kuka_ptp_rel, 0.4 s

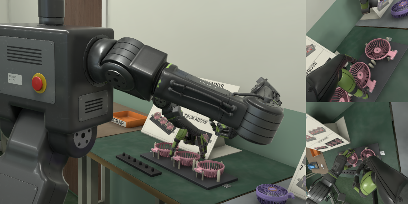R joints 37 66 -40 95 113 -68 81, 458 -246 195, -11 98 -17, 42 -11 -90, 0, tips 17 36 106, 19 56 108, 7 45 63, -10 43 56, -22 42 51. L joints 77 -2 -104 64 65 -43 37, 519 -144 50, -7 4 -100, -72 69 8, 96, tips 16 12 123, 23 -103 125, 7 -106 126, -10 -41 66, -21 -39 60. Torso joints 464. Base. Camera -744 -795 555, 82 52 -22, 54 -84 3

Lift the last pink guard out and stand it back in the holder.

R: PTP_REL {A1 -0.07, A2 -0.06, A3 -0.03, A4 -0.08, A5 -0.03, A6 0.05, A7 -0.10}
R: GRIP(0.6)
L: PTP_REL {A1 -0.85, A2 0.10, A3 0.90, A4 -0.09, A5 -1.38, A6 -0.51, A7 -0.08}
L: SET_thumb({thumb_x 0.0, thumb_y -1.0, thumb_z 0.5})
L: SET_index({index_x -0.7, index_y 1.1, index_z 0.4})
SET_torso({t1 0.9})
